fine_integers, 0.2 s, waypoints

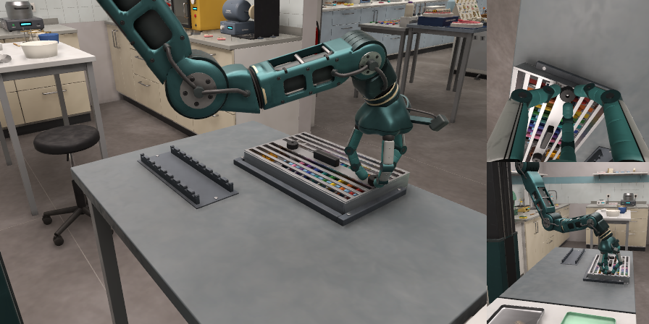R 548 -193 56, 0 0 -100, -99 14 0, 27, tips 0 -23 152, 18 10 152, -20 11 152. Base. Camera -57 -603 402, 53 74 -42, 81 -59 -2
54783,-19277,5574,-20627,23688,-83,2722,0,-2257,15214,1766,1019,15157,-1972,1139,15200,0,0,0

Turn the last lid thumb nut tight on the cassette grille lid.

54775,-19278,5566,-24883,19232,33,2939,0,-2357,15214,1961,1117,15156,-2072,1139,15200,-4,0,-3
